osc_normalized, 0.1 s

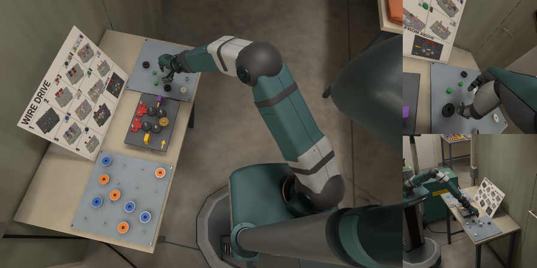R 588 425 946, 2 9 -100, 84 54 6, 27, tips 15 18 125, 15 76 126, 6 44 74. Base. Camera -61 329 1827, 39 -5 -92, -2 -100 5

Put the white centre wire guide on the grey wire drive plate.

[0.067, -0.012, -0.023, 0.045, 0.037, -0.090, 0.42, 0.000, 0.000, 0.000, 0.000, 0.000, 0.000, 0.000, 0.000, 0.000, 0.000, 0.000, 0.000]
